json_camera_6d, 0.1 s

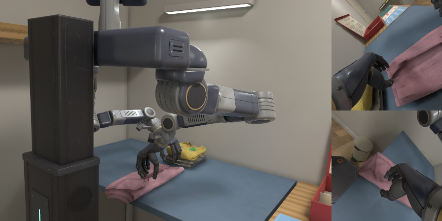R -65 247 1078, 7 99 12, -86 -1 52, 37, tips 15 21 124, 21 73 125, 4 73 125, -13 74 122, -28 76 109. L 16 229 1326, 11 99 10, -83 3 56, 37, tips 15 -21 124, 21 -73 125, 4 -73 125, -12 -74 122, -28 -75 109. Base. Camera 484, 4 -99 -16
{"right": {"position": [-0.065, 0.247, 1.078], "rotation": [-0.513, 0.136, -0.847, -0.856, -0.005, 0.517], "gripper": 0.037, "thumb": [0.015, 0.021, 0.124], "index": [0.021, 0.073, 0.125], "middle": [0.004, 0.073, 0.125], "ring": [-0.013, 0.074, 0.122], "little": [-0.028, 0.076, 0.109]}, "left": {"position": [0.016, 0.229, 1.326], "rotation": [-0.552, 0.145, -0.821, -0.827, 0.033, 0.561], "gripper": 0.037, "thumb": [0.015, -0.021, 0.124], "index": [0.021, -0.073, 0.125], "middle": [0.004, -0.073, 0.125], "ring": [-0.012, -0.074, 0.122], "little": [-0.028, -0.075, 0.109]}, "base": [0.000, 0.000, 0.000]}

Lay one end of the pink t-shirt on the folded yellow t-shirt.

{"right": {"position": [-0.054, 0.242, 1.093], "rotation": [-0.536, 0.133, -0.834, -0.843, -0.039, 0.536], "gripper": 0.038, "thumb": [0.015, 0.020, 0.124], "index": [0.021, 0.073, 0.125], "middle": [0.004, 0.073, 0.125], "ring": [-0.013, 0.074, 0.122], "little": [-0.028, 0.076, 0.109]}, "left": {"position": [0.006, 0.223, 1.331], "rotation": [-0.552, 0.136, -0.823, -0.827, 0.038, 0.561], "gripper": 0.037, "thumb": [0.015, -0.021, 0.124], "index": [0.021, -0.073, 0.125], "middle": [0.004, -0.073, 0.125], "ring": [-0.012, -0.074, 0.122], "little": [-0.028, -0.076, 0.109]}, "base": [0.000, 0.000, 0.000]}
